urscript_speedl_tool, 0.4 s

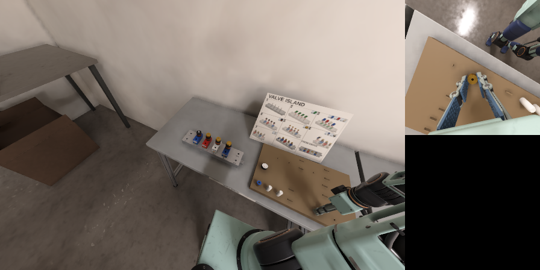R 525 668 128, 0 100 0, -96 0 -28, 26. Base. Head 24 50. Camera 694, 0 77 64, 100 0 0

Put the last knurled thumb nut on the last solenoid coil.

speedl(in_tool([-0.017, 0.012, -0.155, 0.00, 0.00, -0.02]), a=5)
rq_move(223)
set_base([0.000, 0.000, 0.000])
set_head([0.00, 0.00])
